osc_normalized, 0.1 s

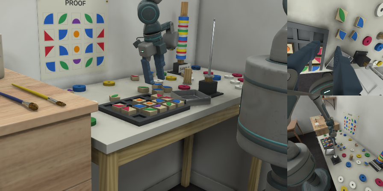R 489 25 87, -6 -29 -96, -19 -94 29, 43. Base. Camera -150 1013 348, 56 -78 -28, -80 -59 4

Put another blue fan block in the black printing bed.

[0.051, -0.080, -0.024, 0.003, 0.002, -0.047, 0.05, 0.000, 0.000, 0.000]
